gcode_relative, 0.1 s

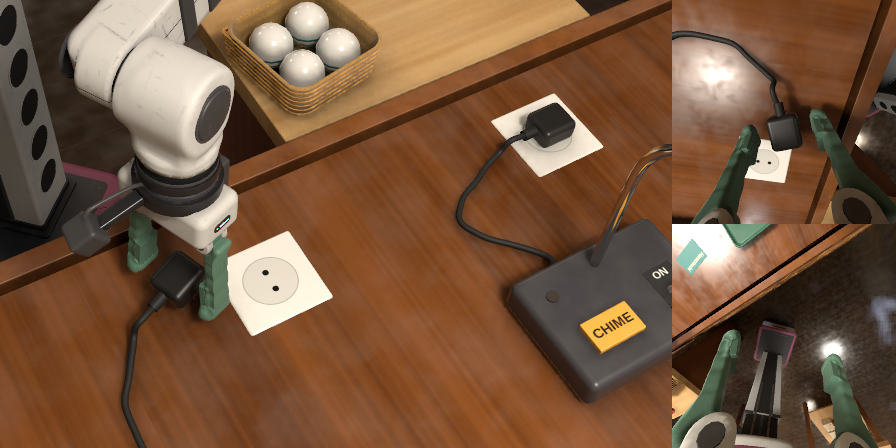R 527 35 306, 0 0 -100, 0 -100 0, 100. L 336 509 39, 8 -4 -100, -36 -93 1, 64. Camera 776 714 793, -57 -10 -81, -24 97 6

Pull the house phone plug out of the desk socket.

T2 G91 G1 X0.2 Y0.2 Z0.8
